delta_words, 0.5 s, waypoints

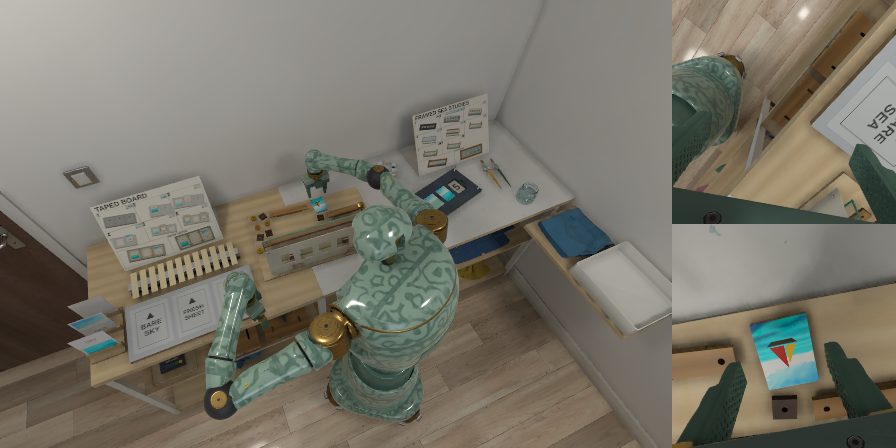R -102 1301 1097, 0 100 0, 93 0 38, 63. L -287 1167 463, -1 100 0, -75 -1 66, 110. Base. Camera 1382, -1 82 58, 100 1 0

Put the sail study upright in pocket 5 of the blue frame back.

R left 4 down 8 tipaway 0 L right 0 B500500500
